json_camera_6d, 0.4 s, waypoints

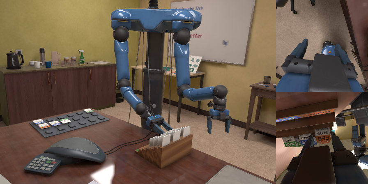R 158 219 1223, 62 51 -60, 74 -12 66, 60. L 453 218 1248, 1 99 16, -99 3 -10, 94. Base. Camera 598, 3 -97 -25
{"right": {"position": [0.158, 0.219, 1.223], "rotation": [-0.261, 0.854, 0.450, 0.740, -0.123, 0.662], "gripper": 0.060}, "left": {"position": [0.453, 0.218, 1.248], "rotation": [0.105, 0.162, -0.981, -0.994, 0.029, -0.101], "gripper": 0.094}, "base": [0.000, 0.000, 0.000]}

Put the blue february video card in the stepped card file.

{"right": {"position": [0.058, 0.195, 1.258], "rotation": [-0.628, 0.772, 0.097, 0.377, 0.193, 0.906], "gripper": 0.060}, "left": {"position": [0.453, 0.217, 1.248], "rotation": [0.105, 0.161, -0.981, -0.994, 0.030, -0.101], "gripper": 0.094}, "base": [0.000, 0.000, 0.000]}
